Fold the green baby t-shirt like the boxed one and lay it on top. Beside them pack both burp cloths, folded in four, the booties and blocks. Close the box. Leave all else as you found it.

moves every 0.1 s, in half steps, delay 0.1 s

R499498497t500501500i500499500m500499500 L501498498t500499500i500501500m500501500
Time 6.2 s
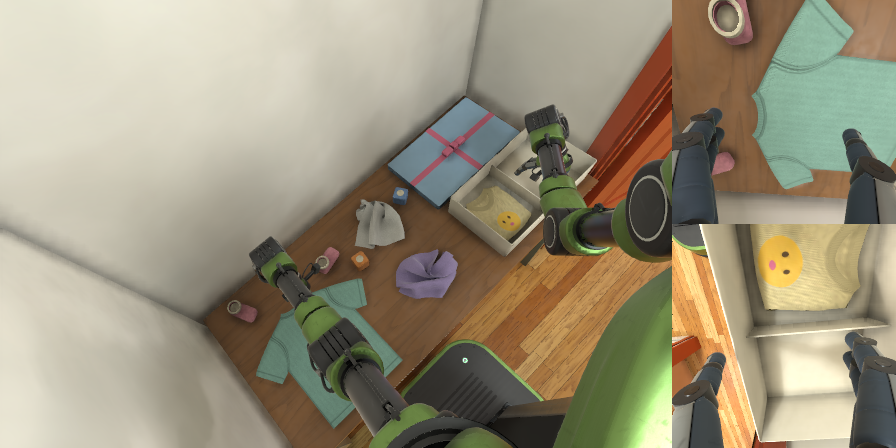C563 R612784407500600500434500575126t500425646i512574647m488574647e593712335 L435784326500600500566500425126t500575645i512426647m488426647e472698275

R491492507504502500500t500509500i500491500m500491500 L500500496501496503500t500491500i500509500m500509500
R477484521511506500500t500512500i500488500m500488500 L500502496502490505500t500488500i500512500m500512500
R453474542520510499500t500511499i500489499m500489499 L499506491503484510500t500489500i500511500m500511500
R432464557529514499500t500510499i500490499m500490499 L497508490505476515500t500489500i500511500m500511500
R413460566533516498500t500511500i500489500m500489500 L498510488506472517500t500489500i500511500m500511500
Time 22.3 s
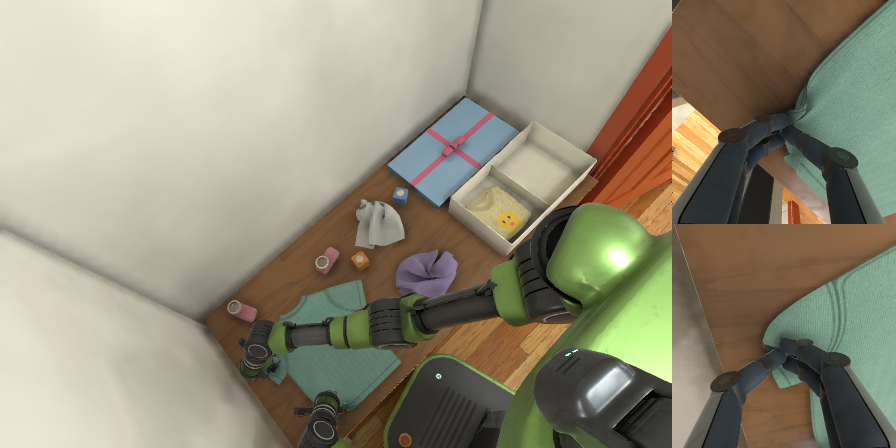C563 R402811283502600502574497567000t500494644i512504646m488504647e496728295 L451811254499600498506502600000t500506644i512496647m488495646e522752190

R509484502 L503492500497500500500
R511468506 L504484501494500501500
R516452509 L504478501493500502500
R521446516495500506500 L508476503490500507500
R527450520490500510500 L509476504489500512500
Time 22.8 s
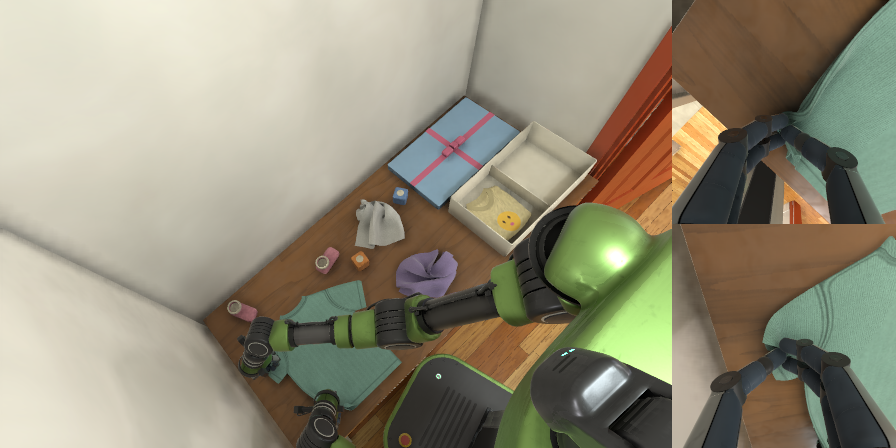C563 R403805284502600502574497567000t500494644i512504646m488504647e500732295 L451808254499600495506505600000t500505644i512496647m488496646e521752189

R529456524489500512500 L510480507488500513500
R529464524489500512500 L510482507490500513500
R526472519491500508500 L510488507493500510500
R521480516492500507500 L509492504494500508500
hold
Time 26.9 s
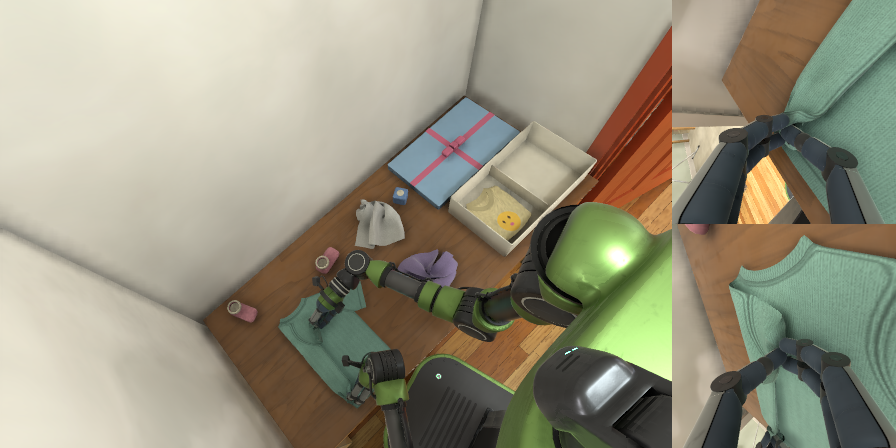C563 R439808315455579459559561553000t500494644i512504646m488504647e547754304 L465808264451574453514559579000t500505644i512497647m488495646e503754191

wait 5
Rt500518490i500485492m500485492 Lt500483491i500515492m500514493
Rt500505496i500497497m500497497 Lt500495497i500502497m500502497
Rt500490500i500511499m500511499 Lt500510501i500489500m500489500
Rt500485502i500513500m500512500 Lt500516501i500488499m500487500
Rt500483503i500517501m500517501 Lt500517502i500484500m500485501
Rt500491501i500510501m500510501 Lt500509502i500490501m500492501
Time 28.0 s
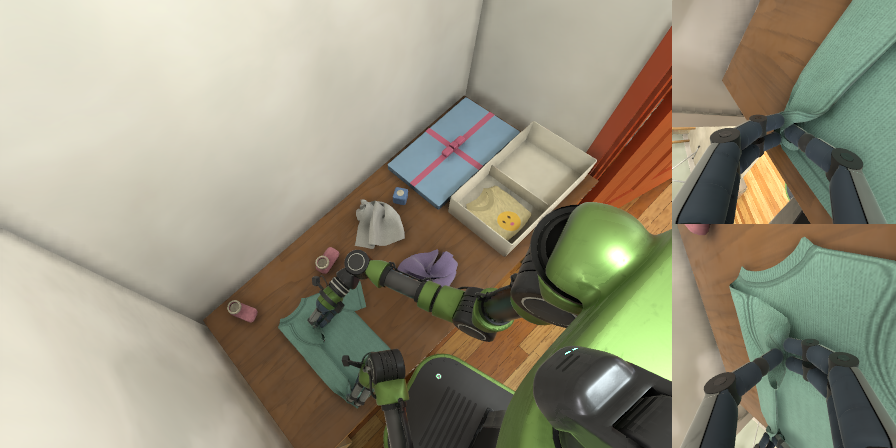C563 R439807315455579460559561553007t500487644i512511645m488511646e547753304 L465808264451574453514559579007t500513644i512490646m488488646e503754191

Rt500497500m500505500 Lt500504501
Ri500501500
Rt500501500
R498498499 Lt500503501
R500496500 L501498498
R501494498 L501496498
R504492501 L502494501t500504501
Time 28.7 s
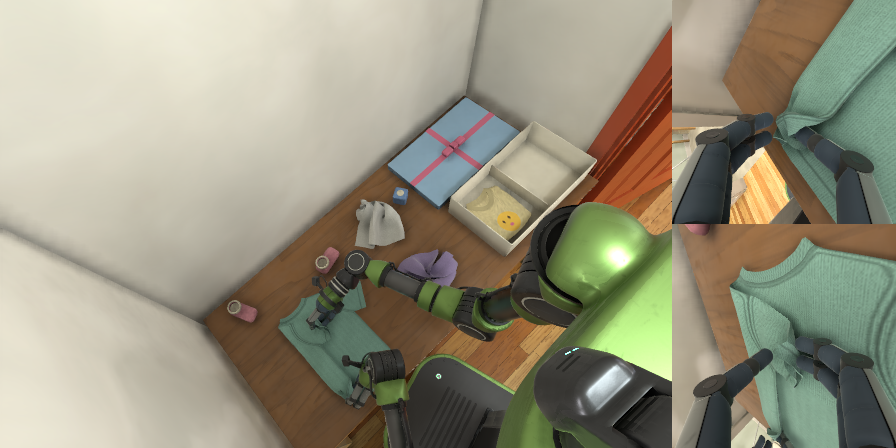C563 R439807315455579460559561553024t500479645i512521646m488520646e547753304 L465808264451574453514559579023t500520645i512480647m488480647e503754191

R504492501 L503494502
R510490507501500498500 L508490506501502498500
R519486514502500497500 L514486511504502495500
R529478524506500492500 L523480520504504491500
R540472533511500488500 L532474527506508485500t500498500
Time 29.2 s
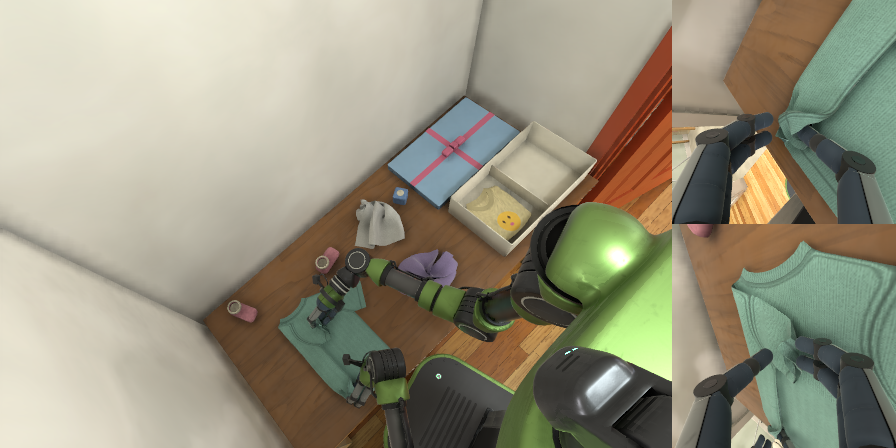C563 R440806316455580460560560553024t500479645i512521646m488520646e548754304 L466806265452575454515559580027t500523646i512480647m488480647e503754191

R546468539515500484500 L537470530510514480500t500498499
R546468539518500479500 L537468530512522474500t500498499
R542468537521500476500 L536470529513526472500
R539470534521500476500 L534472528514528471500
R538472533522500477500 L532474527514528471500
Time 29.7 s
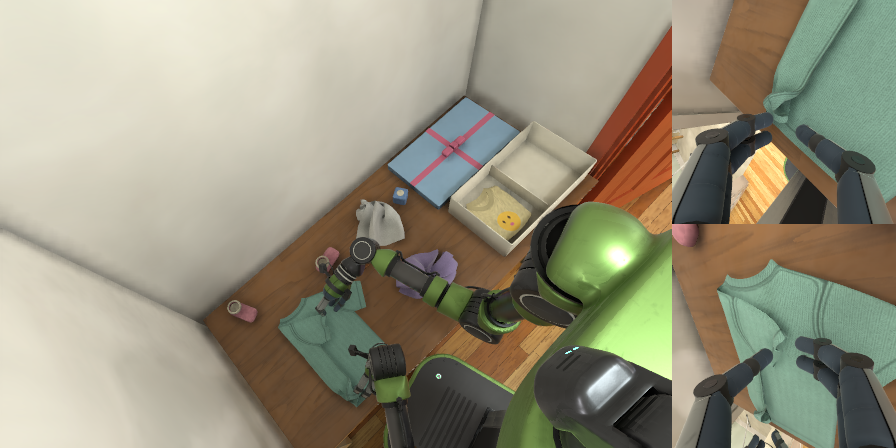C563 R449800324465589469566546559024t500479645i512521646m488520646e551754303 L474800272459584465533549580025t500521645i512480647m488480647e503754192

R536474532522500477500 L531476526514528471500
R533476530522500477500 L531476526514528471500
R530478527522500474500 L529478524513528470500
R526480525522500474500 L528480523514528468500
R525480524521500476500 L523482522516528469500
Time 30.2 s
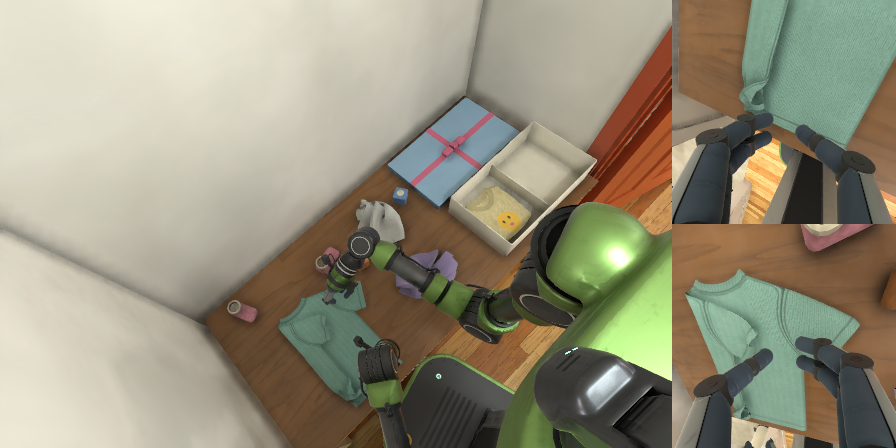C563 R457795331482597484572524565024t500479645i512521646m488520646e551754303 L481795278473594481558531575024t500521645i512480647m488480647e503754193

R520482520521500478500 L520486520514528471500
R516486515520500477500 L517488518512526474500
R513490510517500480500 L515490514510522477500
R510494507514500485500 L511494508509516482500
R506496505510500490500 L508496506507512488500
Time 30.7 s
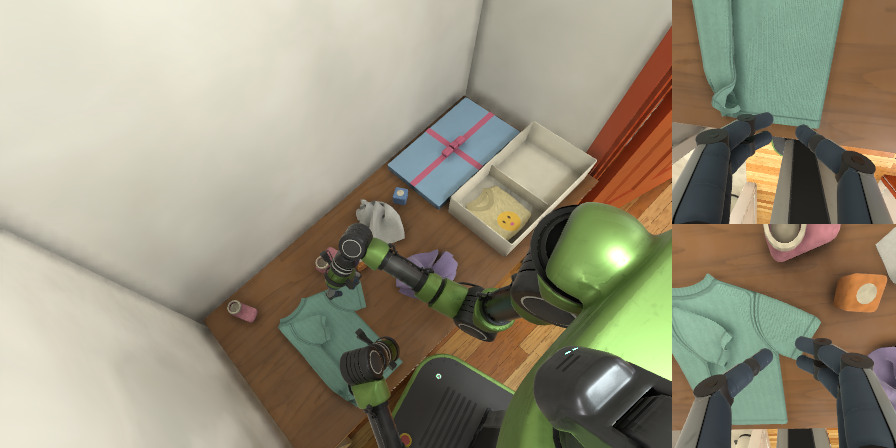C563 R462792336499600499575502566024t500479645i512521646m488520646e548754304 L485793283491599494577511563024t500521645i512480647m488480647e504755195

hold
hold
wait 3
R502500497
hold
hold
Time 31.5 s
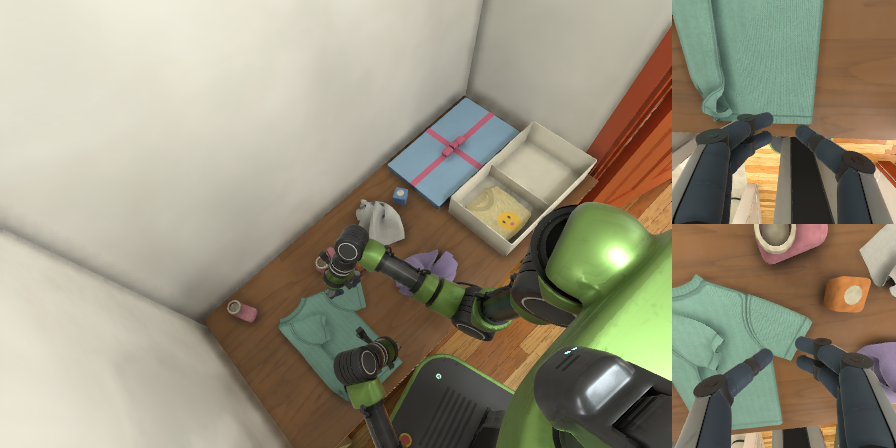C563 R462791337503600503575495566024t500479645i512521646m488520646e547753304 L486792284496600497580505560024t500521645i512480647m488480647e504755196

hold
R504500498500506500500t500503500i500496500m500497500 L506502499500498500500t500496500i500504500m500504500
R507504500499514502500t500505498i500496499m500497499 L509504502t500497499i500503499m500503499
R513510502499524502500t500502500i500498500m500498500 L515510504501496498500t500490496i500509497m500509497
R516518505499532502500t500506498i500496499m500496499 L518518506501494498500t500498499i500502499m500502499
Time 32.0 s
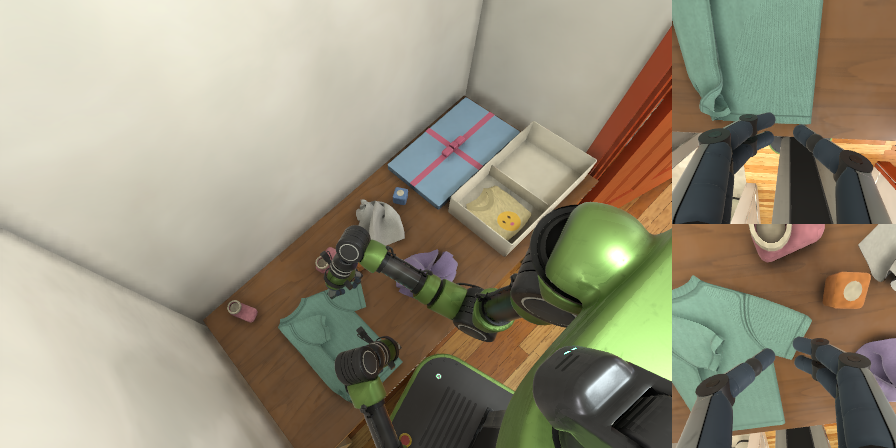C563 R463792337503600502578496563018t500482645i512518646m488518646e547754304 L487793284496600497580504560019t500518645i512483646m488483646e504755196

R516528505500536500500t500512495i500491497m500491497 L520528507501492498500t500493498i500506498m500506498
R515536504500538500500t500501500i500499500m500499500 L520534507500492500500t500503503i500498502m500498502
R515544504500538503500t500494503i500503502m500502502 L518540506501492498500t500499500i500502500m500502500
R515548504500538503500m500504502 L518544506501492498500t500504502i500497502m500497502
R513552502500534503500 L516548505i500498501m500498501
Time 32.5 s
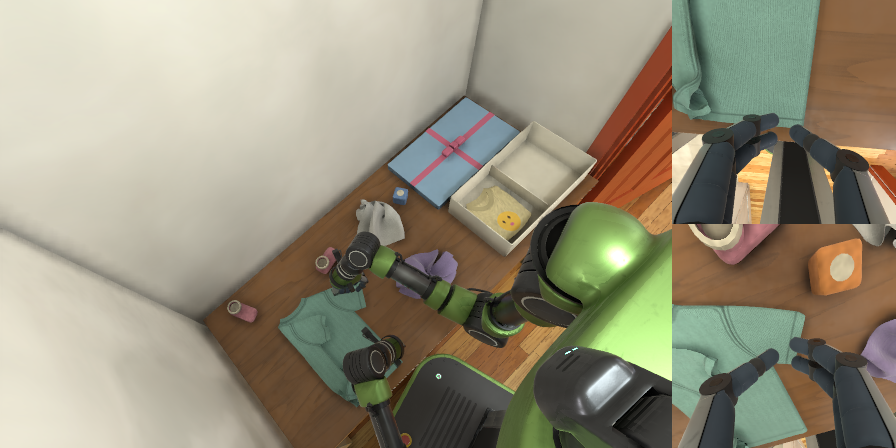C563 R466799338503600501592497540014t500484645i512516646m488516646e553754301 L491800286498600497576503565011t500514644i512486646m488486646e504754194

R512550501500530500500t500499500i500501500 L514548505
R507546500500524500500 L510542503502498501500
R506538499500518500500 L507536500
R503524500502510501500
L501510498
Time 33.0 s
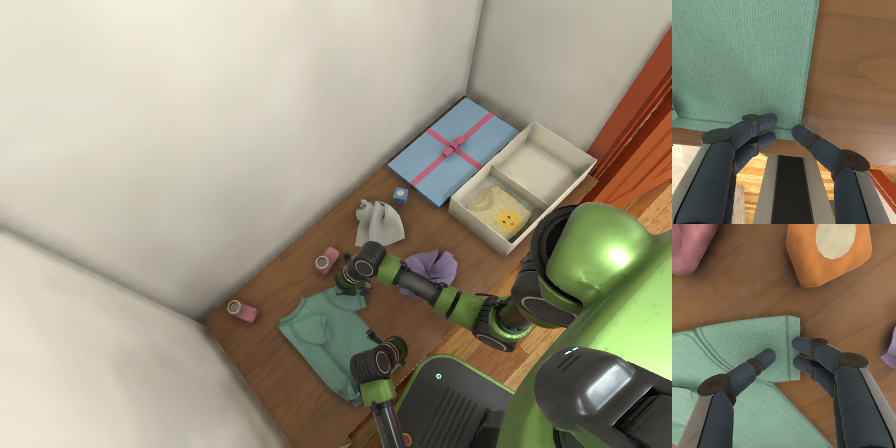C563 R468809338503600500598497521018t500482645i512517647m488517646e558755298 L493809287498600498575503566016t500517645i512484647m488484647e504754193

hold
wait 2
R501500498 L501500498
R501502498 L501502498
R501504498 L501504498
R503506500 L501506498
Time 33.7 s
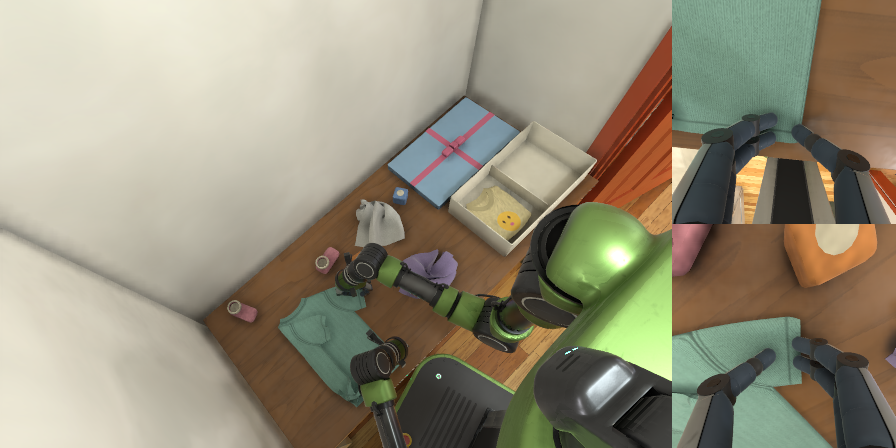C563 R468810338503600501598497521018t500482645i512517647m488517646e558755298 L493810287498600498575503566016t500517645i512484647m488484647e504754193

R503506500 L501506498
R503506500 L500506500
L500506500
hold
R501504498
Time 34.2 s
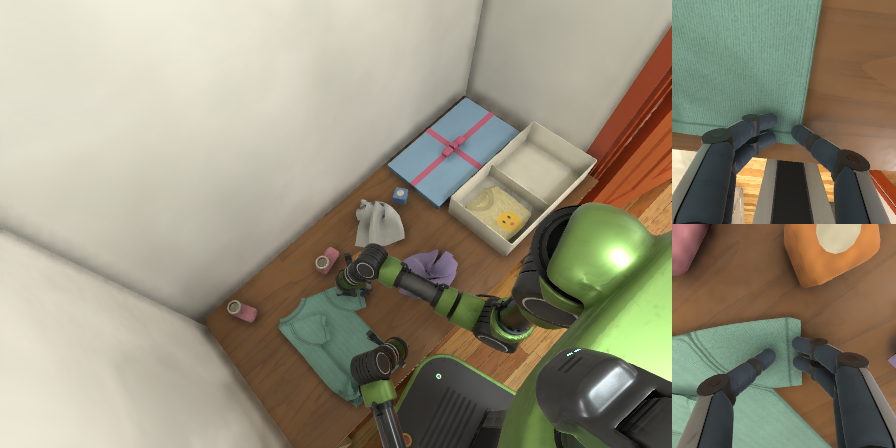C563 R468811338502600501598498521017t500482645i512517647m488517646e558755298 L493811287498600498575503566015t500517645i512484647m488484647e504754193

hold
Rt500499501
L501504498t500501501
Lm500499500
Li500499500
Rt500503500i500496500m500496500 Lt500497501i500504500m500504500
R501504498t500505500i500495500 L500504497t500496500i500505500m500505500
R498504499i500495500m500495500 L498506496t500495500i500505500
R497506498t500504500i500495500m500495500 L495504494t500495500i500505500m500505500
R494506498t500504500i500495500 L495504494t500495500i500505500m500505500
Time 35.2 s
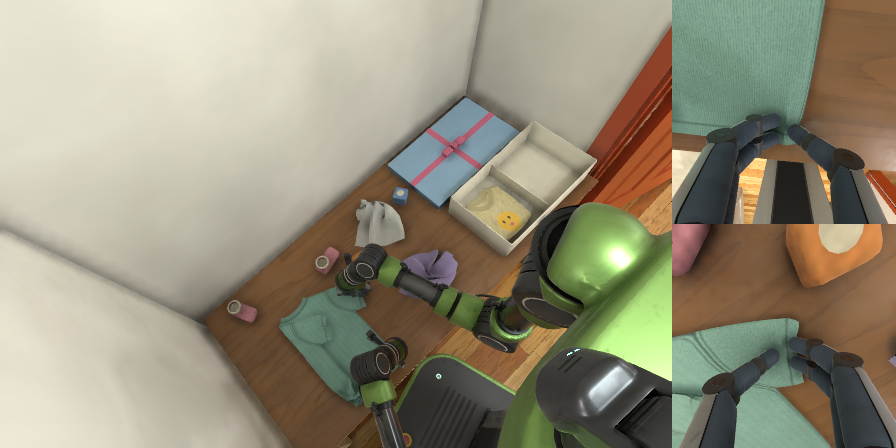C563 R468811338502600501598498521008t500487645i512513646m488513646e558755298 L493811287498600498575503566006t500512645i512488647m488488646e504754193

R494504498t500504500i500495500m500495500 L495504494t500495500i500505500m500505500
R494504498t500504500i500495500m500496500 L496504495t500495500i500505500m500505500
Rt500504500i500495500m500496500 Lt500495500i500505500m500505500
R498506499t500504500i500495500m500495500 L500506497t500495500i500505500m500505500
Rt500504500i500495500 L500506497t500500499i500506500m500506500
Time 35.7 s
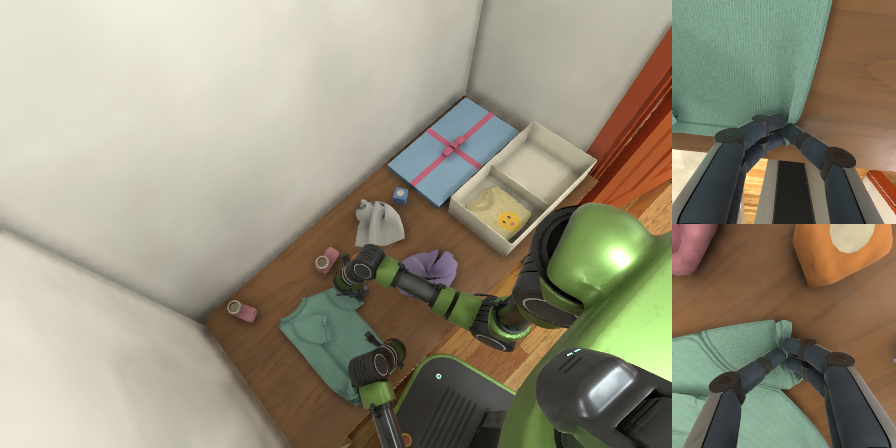C563 R466811338502600501598497521000t500492645i512507647m488508647e557755298 L492810286498600498575503566000t500507646i512494647m488494647e504754192

R501506498t500499500i500494500m500494500 Lt500494497i500505498m500505498
R501506498i500499499m500494499 L500506497t500484492i500512494m500512494
Rt500506498i500495498m500495498 Lt500476487i500517491m500517491
Rt500516493i500489494m500490494 L501504498t500475486i500519490m500519490
Rt500523488i500483491m500484491 Lt500476486
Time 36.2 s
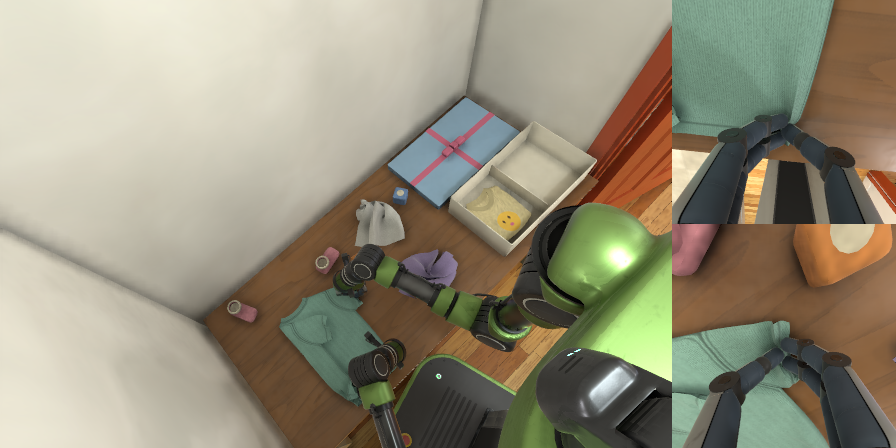C563 R466811338502600501598498521000t500492646i512505647m488505647e557755298 L492811286497600498575503566000t500505645i512496647m488496647e504754192

Rt500524486i500481490m500482490
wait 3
R501492496 L501498498
R499480494 L500492497
R493462492502498497500 L498484493502500497500
R487448488505494494500 L496476492505500494500
R480444480508490489500 L493476490508500489500
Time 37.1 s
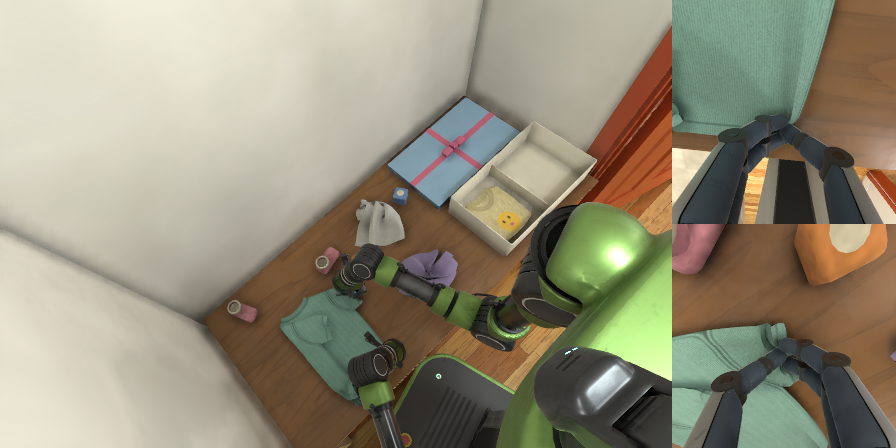C563 R466808338503600501598497521000t500494645i512504646m488504646e557755298 L491810285498600498575503566000t500504645i512496647m488496647e504754192

R473448472512484484500 L490478490512500487500
R466454465514482481500 L488484486514500485500
R462460461514480481500 L486486485515500484500
R458468459513478480500 L485490484515500484500
R458474459511476478500 L484490485514500485500
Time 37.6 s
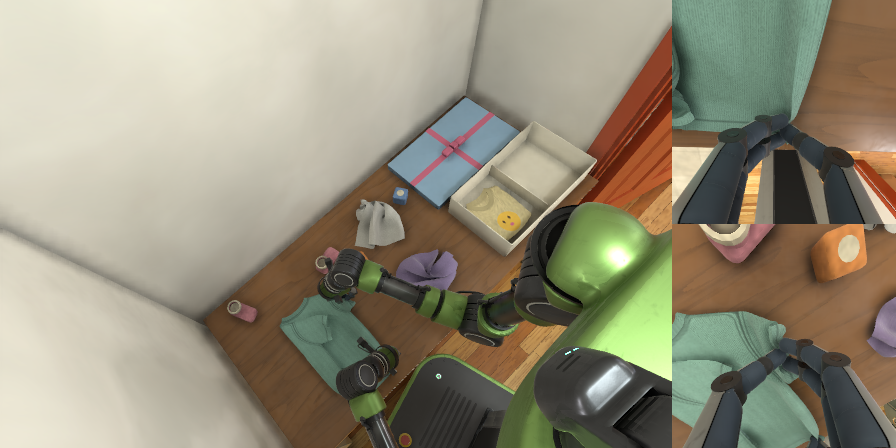C563 R460798332514599510594484531000t500494645i512504646m488504646e548754301 L489805283508599507574490566000t500504645i512496647m488496647e507754189

R457478458512476477500 L485494484514500485500
R455482456511476478500 L483494482514500485500
R454488455510478477500 L483498482514500485500
R454494455510478477500 L483498482514500485500
R454500455508478476500 L485502484514500485500
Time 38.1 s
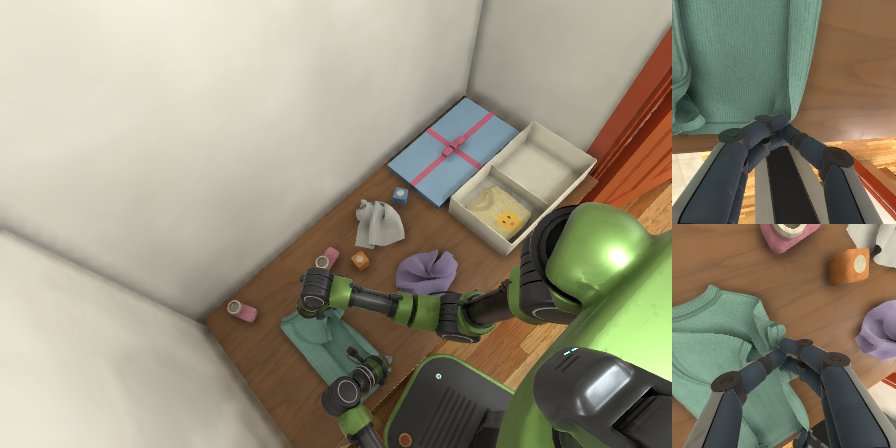C563 R450793324527594522583466544000t500494645i512503646m488504646e533750301 L486804280519597517572474564000t500504645i512496647m488496647e511753188

R455504454508476476500 L485504484514500485500
R455510454508476476500 L485506484514500485500
R454514455507478478500 L485508484514500485500
R457518458505480476500 L484508485514500485500
R458522459504480478500 L485510486512500487500
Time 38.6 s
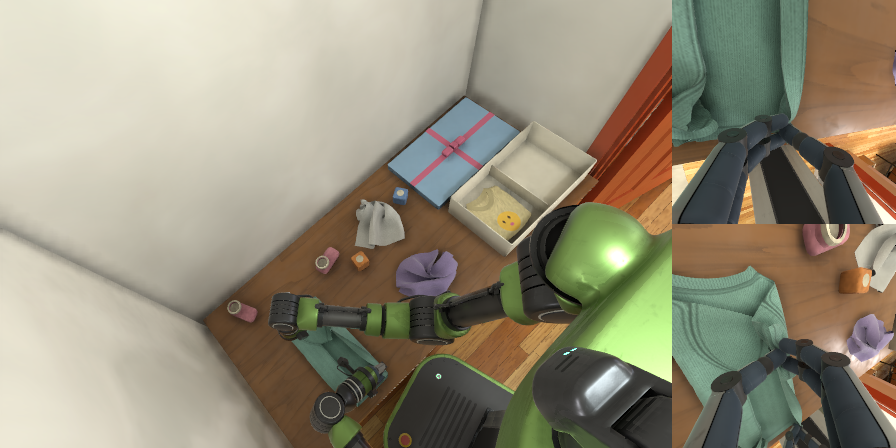C563 R440795314539586534567449554000t500494645i512503646m488504646e517743299 L482805277530591527568460561000t500504645i512496647m488496647e514753190

R460530460503482480500 L487512488511500488500
R465536464503484482500 L488512489510500490500
R468538469502486484500 L492512491507500490500
R475538474501488486500 L493510492506500492500
R481532478500490490500 L496508495505500494500
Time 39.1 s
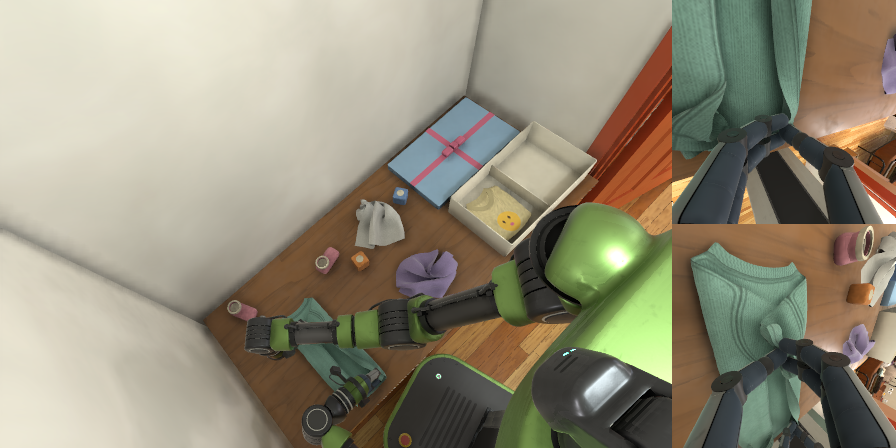C563 R432801306547578542550438560000t500495644i512503646m488503646e500732295 L479807274538586534564449557000t500504645i512496647m488496647e514754193

R488524486500494493500 L498506496
R496514492500496497500t500521488 L500504497
L501502498501500498500
hold
hold
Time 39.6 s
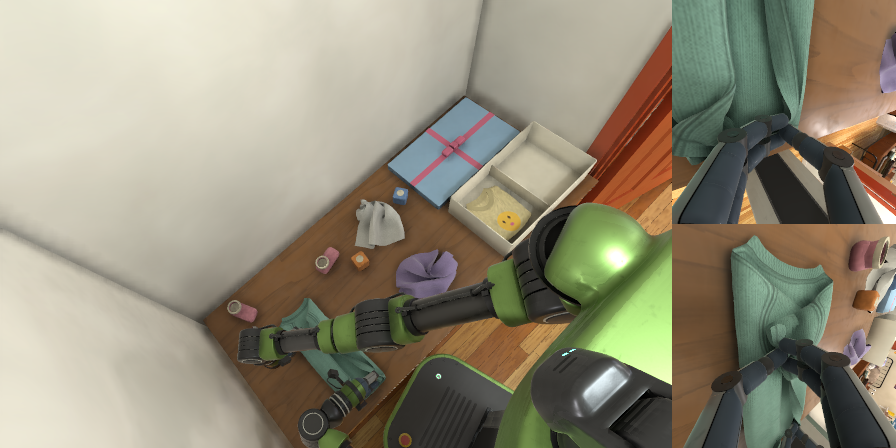C563 R429806303549575544543435562000t500495644i512503646m488503646e489721293 L478808274541584536562445556000t500503645i512496647m488496647e514754194

hold
hold
hold
R503496502
hold
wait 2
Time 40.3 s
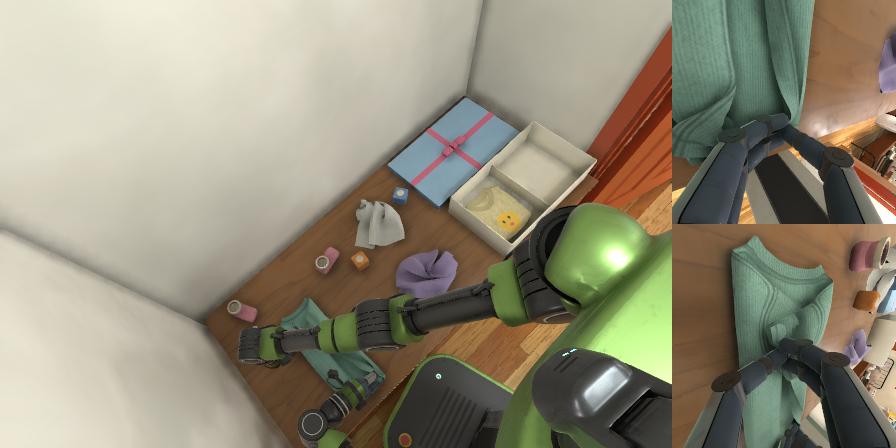C563 R429806303549575544544435562000t500495644i512503646m488503646e490722293 L478808274542583537562445556000t500503645i512496647m488496647e513754195

Ri500483491m500484492 Lt500479487i500518490m500518490
Rt500513493i500491495m500491495 Lt500487492i500511493m500511493
Rt500498498i500505499m500505499 Lt500504498i500496498m500497498
Rt500487501i500513500m500513500 Lt500515501i500488500m500488500
Rt500484502i500515501m500515501 Lt500517502i500485501m500485501
Rt500487502i500513501m500513501 Lt500514502m500488501
Rt500495501i500506501m500506501 Lt500506500i500494500m500494500
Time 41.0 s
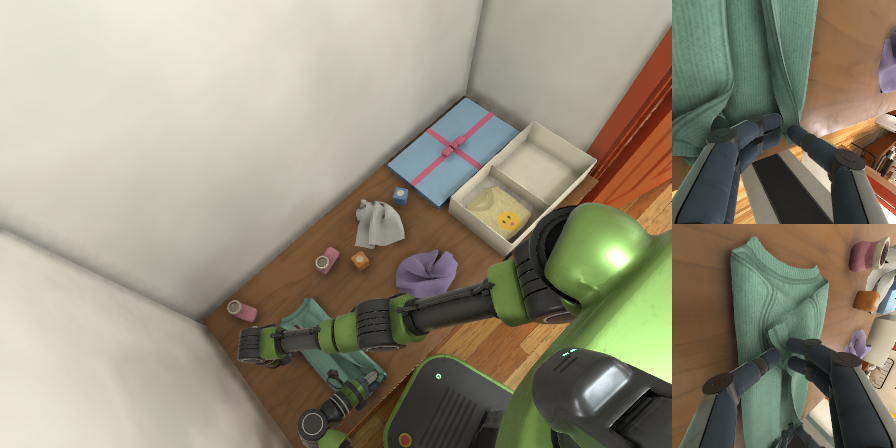C563 R429806304549575544544435562012t500485645i512513646m488513646e490722293 L478808274542583536562445556012t500515645i512486646m488486646e514754194

Rt500499500 Lt500501500
hold
R504498501
L503498500499500502500
R503496500 L501496498495500506500
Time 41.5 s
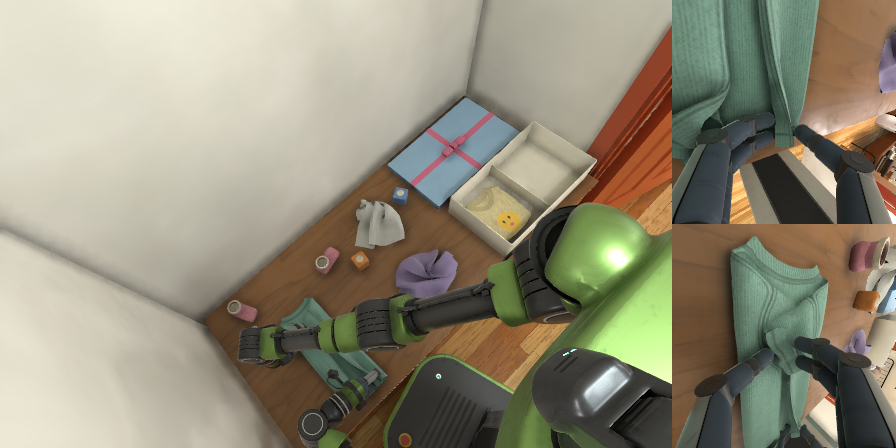C563 R429806304549575544544435562023t500480646i512519647m488520647e490722293 L478808274542583536562445556022t500520645i512481646m488481646e514754194

R500494497 L501496498490500513500
R496494495496500505500 L498496499487500518500
R495494494493502510500 L500496497483500520500
R492492491487504518500 L498498496478500523500
R490490487483504522500 L494496491474500528500
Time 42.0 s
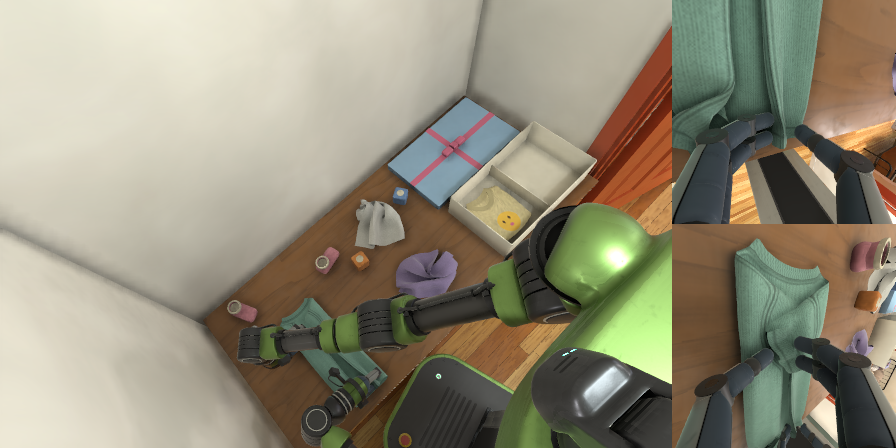C563 R428805303547578542546438564023t500480646i512519647m488520647e493725293 L478808273533590529567456560023t500520645i512481646m488481646e515753192

R483484482480504527500 L488494489472500531500
R481478478477506530500 L482490484472500534500
R482464477476508532500 L476482479473500532500
R494454481475508534500 L472472474474500531500
R528446493476508532500 L472468471480500523500
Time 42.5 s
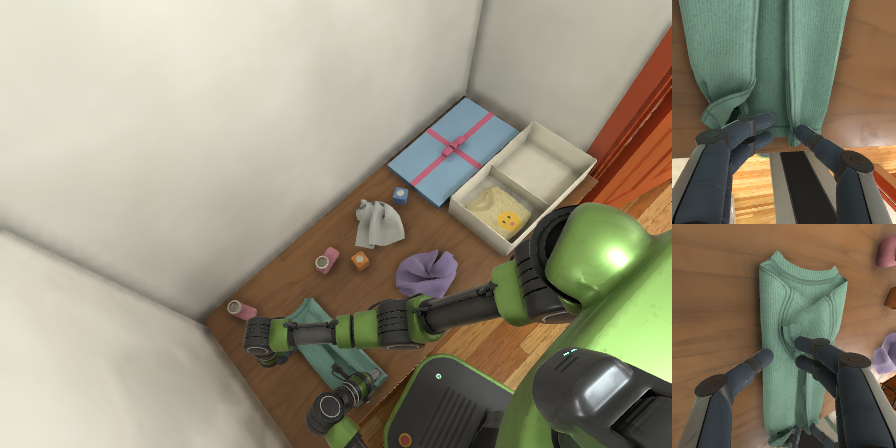C563 R423801298530591527560460569023t500480646i512519647m488520647e505736296 L473806269511599510574486566023t500520645i512481646m488481646e514753189

R567446510477508528500 L473466472486500515500
R596452522479508524500 L477470478491500508500
R610460527482506521500 L480472483492500507500
R615470523483506520500 L484476485494500505500
R618476519484506518500 L486478485494500505500
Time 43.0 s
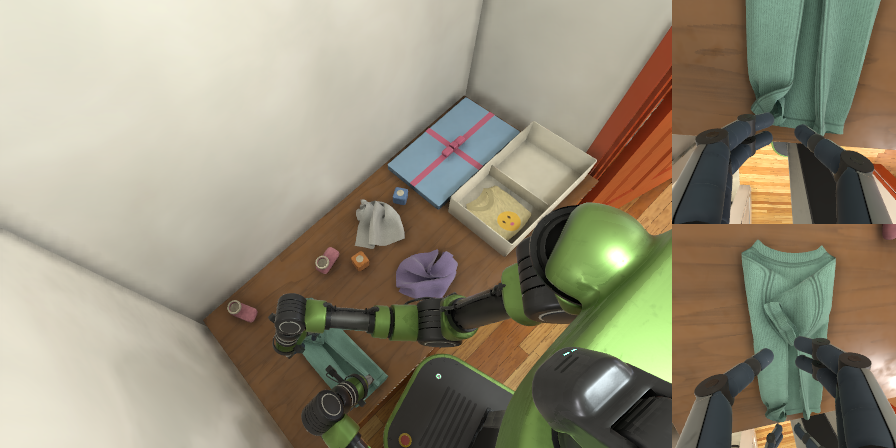C563 R435792300513598512569483570023t500480646i512519647m488520647e526748299 L468800264501600501575498567023t500520645i512481646m488481646e514753190

R618484506486504515500 L485482484496500505500
R617492490490504510500 L485484484
R613500472494502505500 L484486485
R610508460 L484486485499500502500
R604514451 L485490486
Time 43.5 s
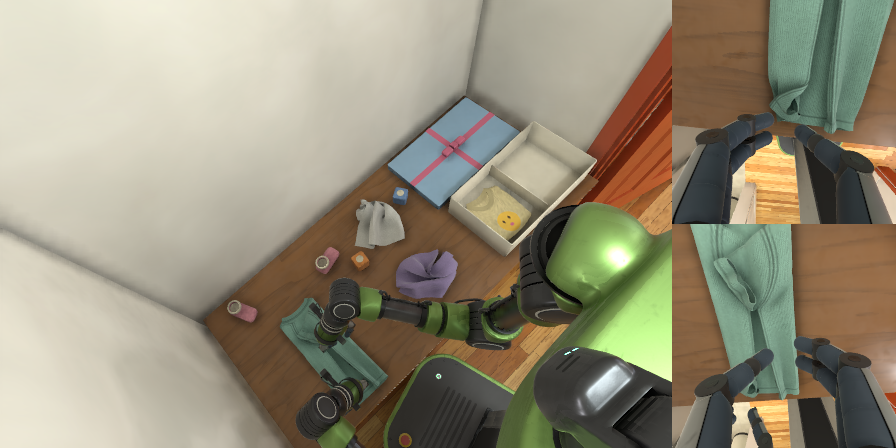C563 R460788300502600502572497569023t500480646i512519647m488520647e554755297 L464797261498600499575502567023t500520645i512481646m488481646e514753191

R599518444 L488492486
R590520443 L491494488
R579522444 L493494492
R562520451 L495496494
R544516461
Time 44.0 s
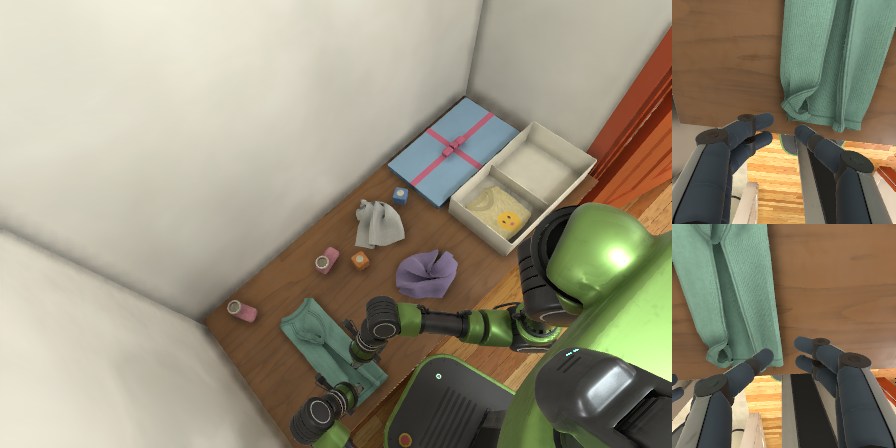C563 R480792288502600502572497569023t500480646i512519647m488520647e576754295 L461795258498600498575503567023t500520645i512481646m488481646e514753192

R525510476
hold
hold
R501500498
hold
hold
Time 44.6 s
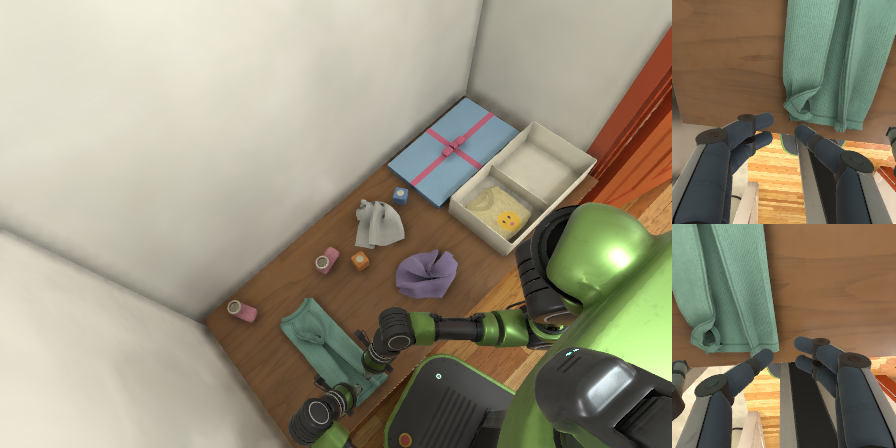C563 R486795283502600502572497569023t500480646i512519647m488520647e582753296 L461795258498600498575503567023t500520645i512481646m488481646e514753193

hold
hold
R501500498
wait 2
R501516488498496503500i500499500m500499500 L507516500502494497500t500498500i500501500m500501500
R501532478496490505500 L510532503505486496500t500494498i500504499m500504499
R500548473492486507500 L513548502506482495500t500498500i500501500m500501500
R500554477492486507500 L512552504506480495500t500501500
R496556485 L510556503t500503501
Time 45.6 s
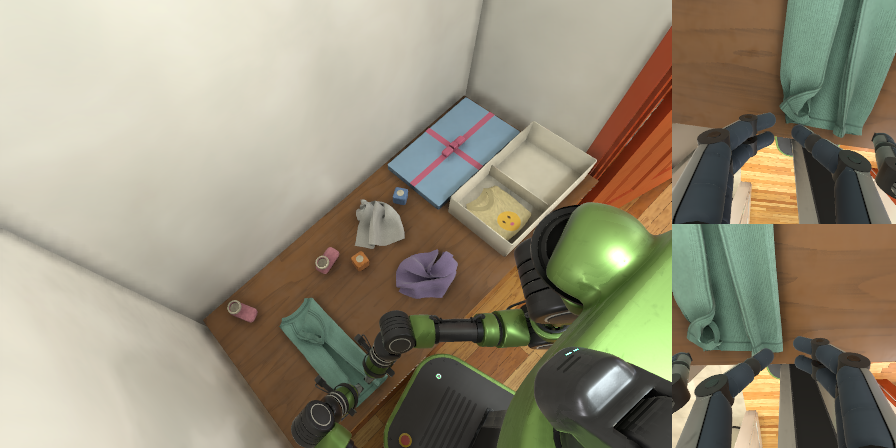C563 R486799280500600500569500572022t500480646i512519647m488519647e583752296 L462799258500600500570500571017t500517645i512483646m488483646e516753191

R497554490498496503500 L508554503502492497500
R496538495 L503538502
L502520501
hold
hold
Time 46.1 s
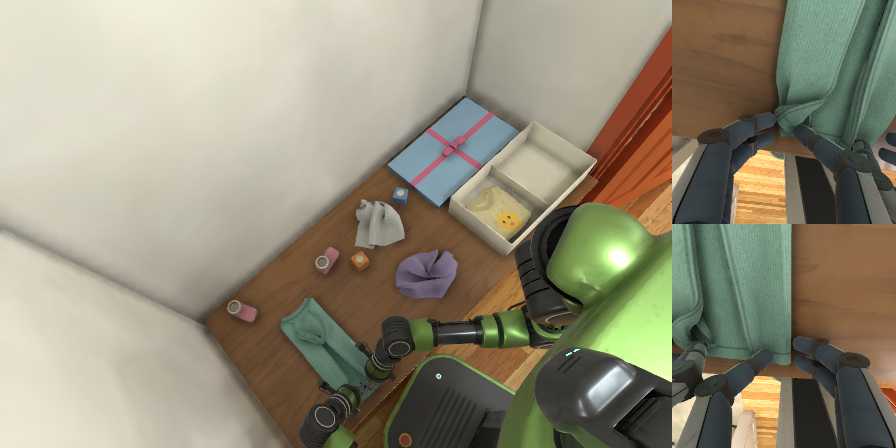C563 R485809278498600497566503575022t500480646i512519647m488519647e584752297 L463809259502600502566497575020t500519645i512482646m488482646e517753190

hold
hold
R501502498 L500500500
R501504498 L501502498
R501506498
R500506500 L501502498
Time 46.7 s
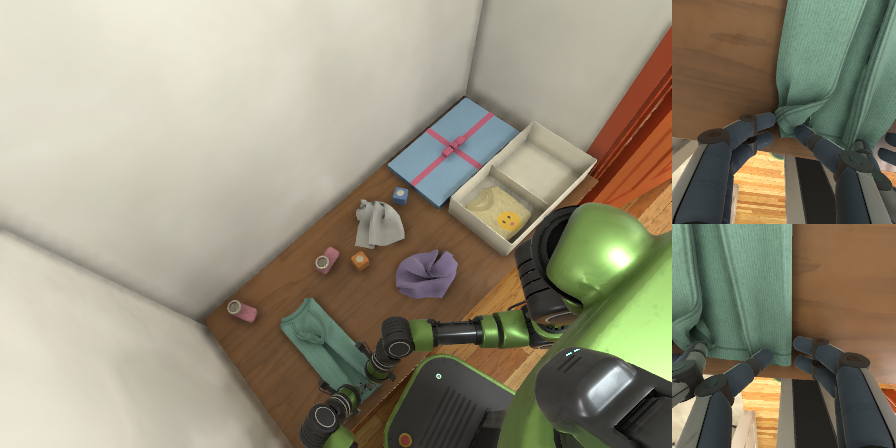C563 R485809278498600497566503575022t500480646i512519647m488519647e584752297 L464809259502600502566497575020t500519645i512482646m488482646e517753190

R500506500 L500502500
R500506500 L500502500
R501506498 L500502500
R503506500
L500504500
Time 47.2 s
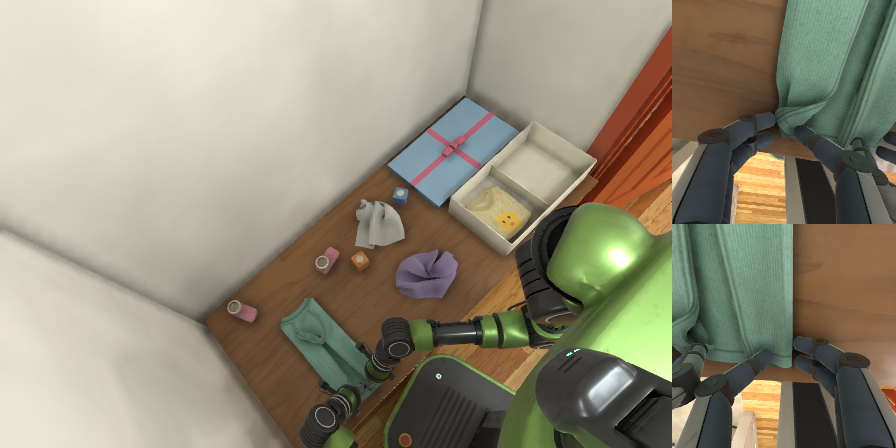C563 R485811278498600497566504575021t500480645i512519647m488519647e584752297 L463810259502600502566497575020t500519645i512482646m488482646e517753190

hold
Rt500500501
hold
hold
Lt500501500
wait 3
Rt500505500i500494500m500495500 Lt500496500i500504500m500504500
L503502500
Rt500506500i500494500m500495500 L503504500t500496500i500504500m500504500
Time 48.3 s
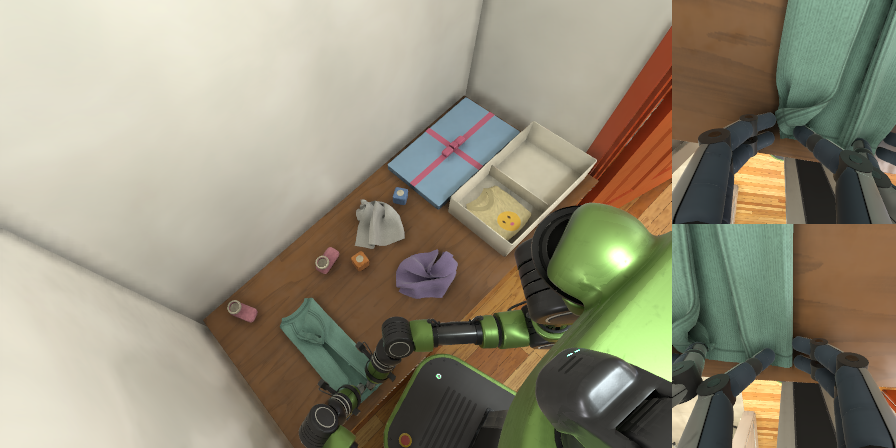C563 R485811278497600497566504575015t500483646i512515647m488516647e584752297 L463810259502600502566497575016t500517645i512484646m488484646e517753190

Rt500506500i500494500m500495500 Lt500496500i500504500m500505500
R502506501t500501500i500494500m500495500 Lt500496500i500504500
Ri500494500m500495500 Lt500496500i500504500m500505500
Ri500494500m500494500 L500504497t500495500i500504500m500505500
Ri500494500m500494500 L500506497t500500501i500504500m500505500
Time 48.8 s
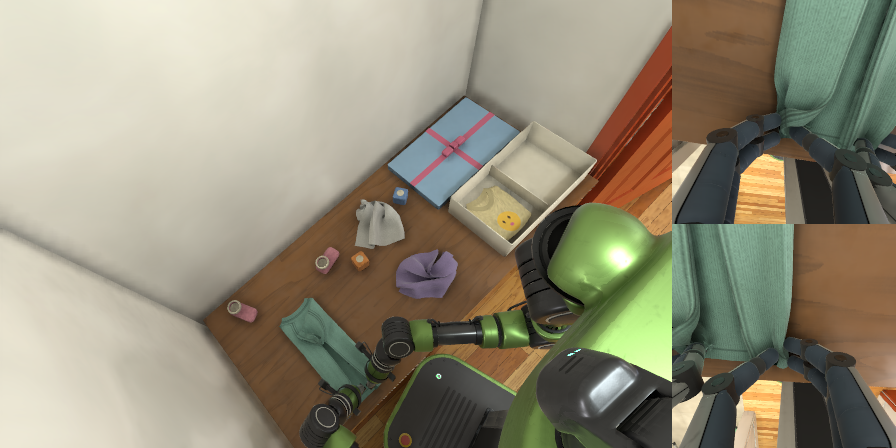C563 R484811278497600497566504575006t500485646i512508647m488510647e584752297 L464810259502600503566497575008t500514645i512489646m488490647e517753190

Ri500494500m500494500 Lt500501500i500505500m500505500
Ri500495499m500494499 Li500505500m500505500
Rt500504499i500496498m500496498 L501504498i500506500m500505500
Rt500513494i500489494m500490495 Li500506500m500505500
Rt500521490i500484491m500485492 Li500507499
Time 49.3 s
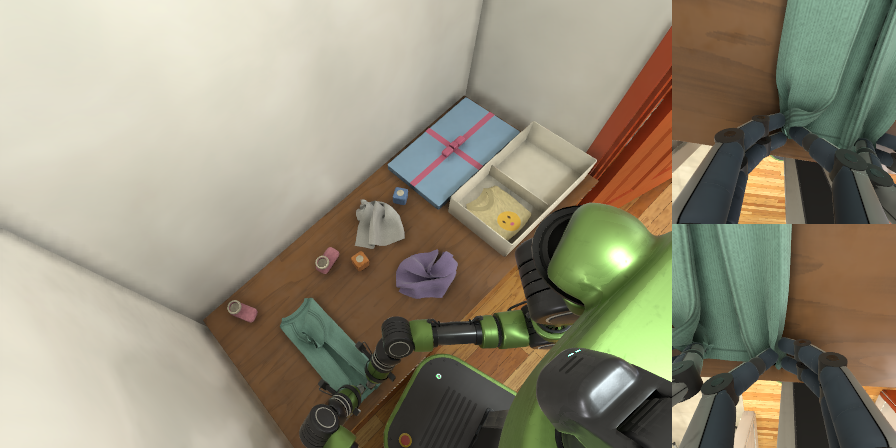C563 R484811278497600497566504575000t500485645i512502647m488503646e584752297 L464810259502600503566497575002t500515645i512494648m488497647e517753190

Rt500523488i500483490m500484491 L500504500t500492497i500508496m500506497
R503504500t500522489 Lt500483492i500514492m500512493
Lt500476488i500518489m500517490
R503506500 L501504498t500479489i500516491
Lt500481490
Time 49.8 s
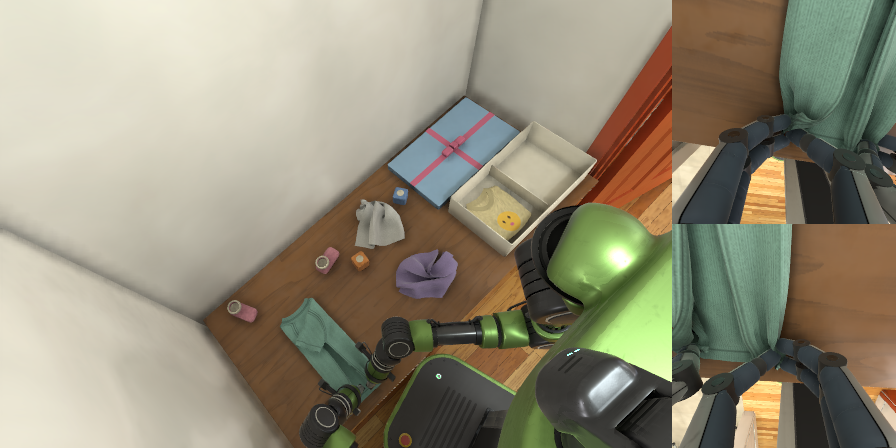C563 R484811278497600497566504575000t500488644i512500646m488502645e584752297 L463811259502600502566497575000t500510643i512499645m488501645e517753190

L501504498
hold
hold
L501504498
hold
L501506498
hold
hold
L501504498
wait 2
R502492501 L500490500
R499476504 L498474503
R492456511 L491454508
R484438515498500499500 L485438516498498499500t500482491
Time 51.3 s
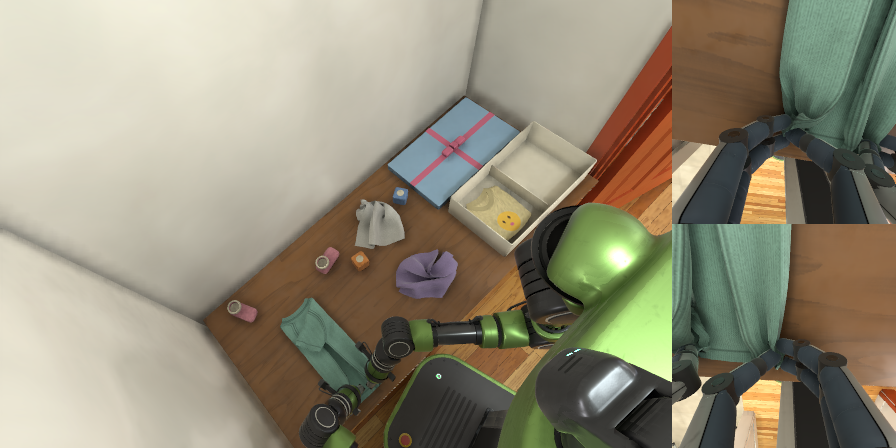C563 R485810278498600497566504575000t500488644i512500646m488502645e584752297 L463809259502600502566497575000t500510643i512499645m488501645e517753190

R476434522497500498500 L478434523497496498500
R471434528496500495500 L470434530497494498500
R464440535495500494500 L464440535497494498500
R460444540495500494500 L460444540495494496500
R456450545495500494500 L458450543494494495500
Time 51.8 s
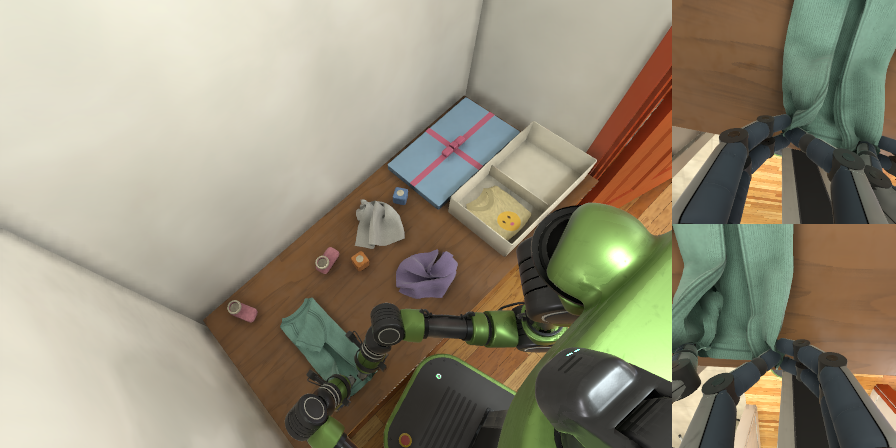C563 R479796283500600495566504575000t500488644i512500646m488502645e576754295 L458796264503600501563497577000t500509643i512499645m488501645e510754196

R455456546493500492500 L455456546495494494500
R453462550493500492500 L454462548495494494500
R452468551490500493500 L452468551494494495500
R449474554490500493500 L450474553494494495500
R448480556492500491500 L449478554494496495500
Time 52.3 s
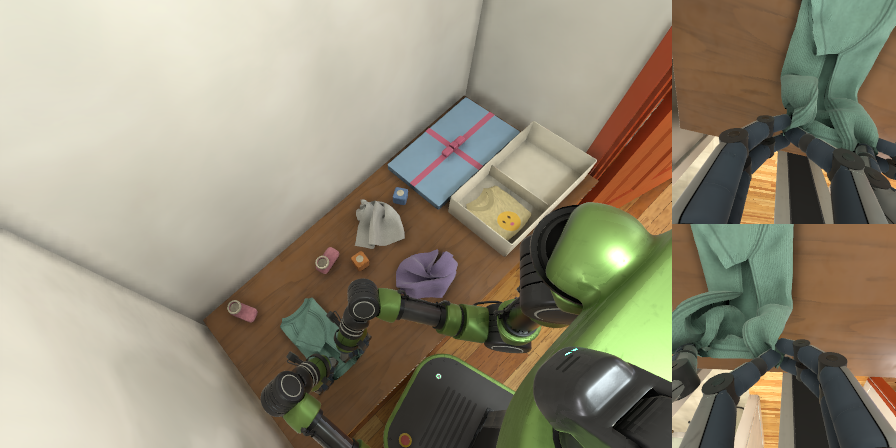C563 R469787293505599489566505575000t500488644i512500646m488502645e560755296 L448787274508600496560498580000t500509643i512499645m488501645e496755208

R448484556492500491500 L448484556494496495500
R450488553492500491500 L450486553494496495500
R465492536 L465492536495496496500
R483496520497500498500
L496498505
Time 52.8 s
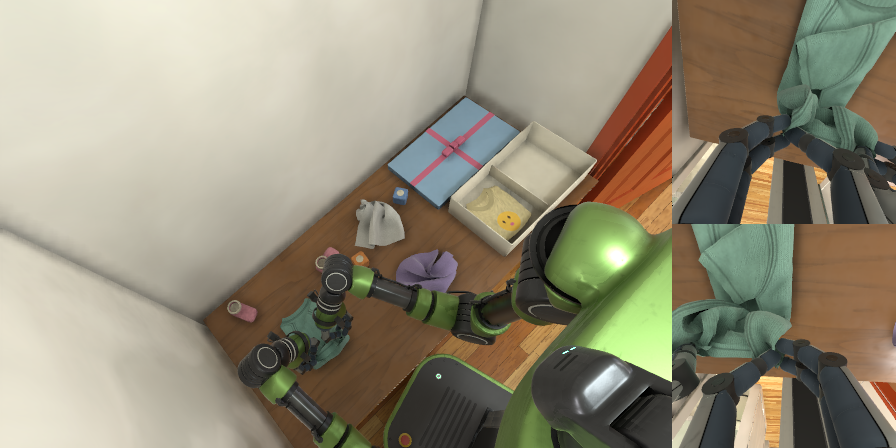C563 R459784305511598483567506574000t500488644i512500646m488502645e544753301 L438784286512599491557500582000t500509643i512499645m488501645e483752220

hold
hold
R501498498
R496500505498500499500 L496500505498498499500
R486502515494502495500 L488502513494496495500
